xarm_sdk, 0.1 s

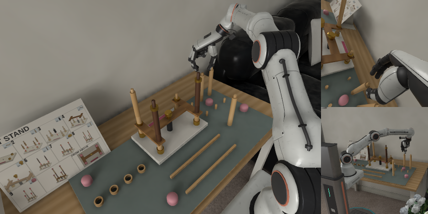R 683 -394 241, 0 0 -100, 79 61 0, 42, tips 21 35 177, 34 98 178, 9 98 178, -14 57 93, -30 56 84. Base. Camera 84 351 781, 62 -45 -65, -65 -76 -9
arm.set_servo_cartesian([683.1, -393.7, 241.0, -179.9, 0.1, 127.8])
arm.set_gripper_position(260)
arm.move_thumb(21.5, 34.9, 176.8)
arm.move_index(33.6, 97.9, 177.8)
arm.move_middle(8.7, 98.0, 177.8)
arm.move_ring(-14.0, 57.5, 93.3)
arm.move_little(-30.3, 55.6, 84.1)
base.move(0.0, 0.0, 0.0)

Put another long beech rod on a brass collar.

arm.set_servo_cartesian([683.3, -393.5, 233.7, -179.9, 0.1, 127.8])
arm.set_gripper_position(223)
arm.move_thumb(21.4, 39.9, 176.8)
arm.move_index(33.6, 93.9, 177.8)
arm.move_middle(8.7, 93.0, 177.8)
arm.move_ring(-14.1, 57.6, 92.8)
arm.move_little(-29.9, 55.7, 84.1)
base.move(0.0, 0.1, 0.0)
